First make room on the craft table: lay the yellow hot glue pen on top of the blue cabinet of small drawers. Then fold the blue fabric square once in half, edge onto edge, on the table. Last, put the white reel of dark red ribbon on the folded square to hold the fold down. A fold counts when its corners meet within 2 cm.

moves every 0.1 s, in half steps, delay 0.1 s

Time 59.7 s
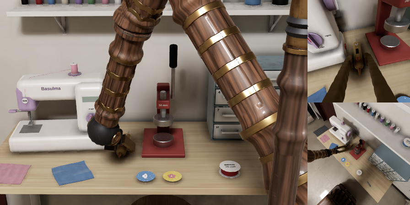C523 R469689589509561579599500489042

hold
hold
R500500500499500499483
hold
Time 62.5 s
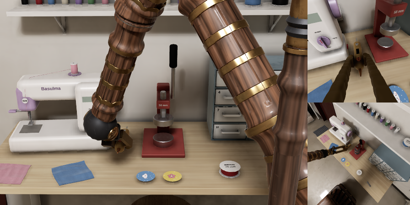C523 R468678578509561578599500489033

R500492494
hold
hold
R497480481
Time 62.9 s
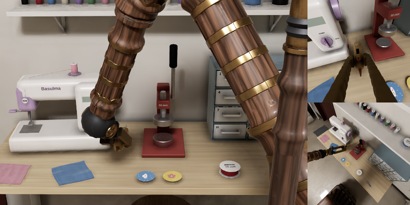C523 R467676577509562578599500489033

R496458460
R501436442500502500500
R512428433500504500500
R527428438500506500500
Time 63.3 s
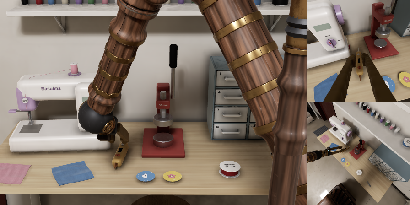C523 R468664565510561579599500488023

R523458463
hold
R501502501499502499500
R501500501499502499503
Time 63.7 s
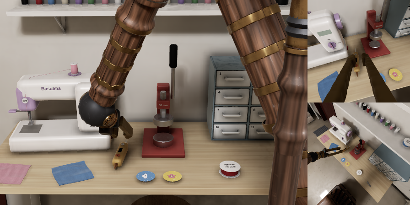C523 R471659560511561578599500486023

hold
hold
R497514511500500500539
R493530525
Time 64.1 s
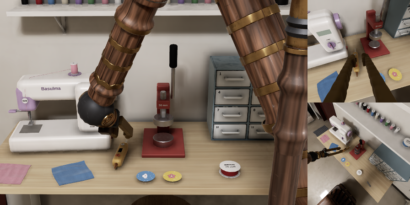C523 R471660561512562578599500485025

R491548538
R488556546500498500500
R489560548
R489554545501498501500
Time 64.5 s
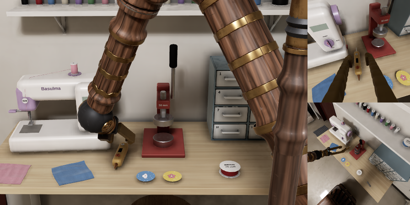C523 R469672571512562578599499486059

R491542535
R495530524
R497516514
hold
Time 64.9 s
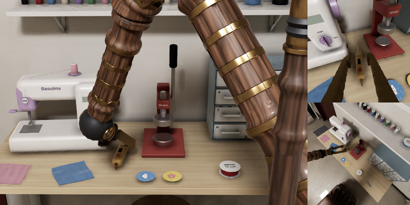C523 R467679576511562578599500486062

hold
hold
R501520507
R502542514
R505550517
